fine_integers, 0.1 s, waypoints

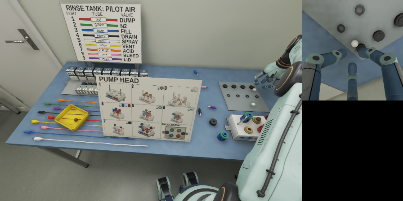R 452 -532 75, 10 -10 -99, 99 9 9, 26, tips 0 -21 146, 19 11 147, -18 10 146. Base. Head -10 53. Camera 48 197 610, 59 -11 -80, -17 -98 0
45180,-53191,7531,20341,22050,-173,2596,0,-2082,14631,1851,1057,14690,-1822,1005,14634,0,0,0,-1759,9264

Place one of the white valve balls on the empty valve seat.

45170,-53200,7277,20339,22046,-174,2835,0,-2536,14631,2203,1262,14638,-2224,1260,14632,2,-11,0,-1866,9223
